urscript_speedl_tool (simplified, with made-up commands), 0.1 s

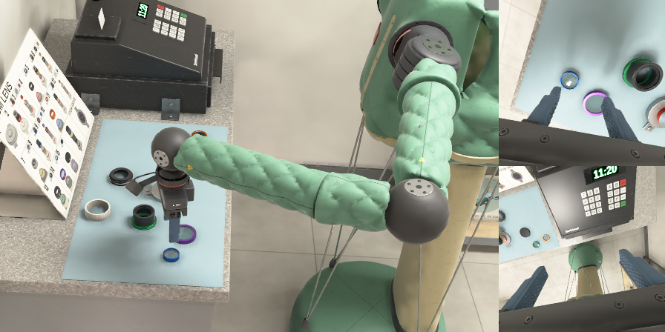R -62 742 1958, 0 100 0, 4 0 100, 110. L -82 1144 1293, 0 100 1, -24 -1 97, 63. Camera 1214, 5 60 80, 100 -8 0

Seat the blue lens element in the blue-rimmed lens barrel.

right: speedl(in_tool([0.000, 0.001, 0.000, 0.00, 0.00, 0.00]), a=5)
right: rq_move(0)
left: speedl(in_tool([0.019, -0.060, 0.096, -0.03, 0.02, -0.52]), a=5)
left: rq_move(110)
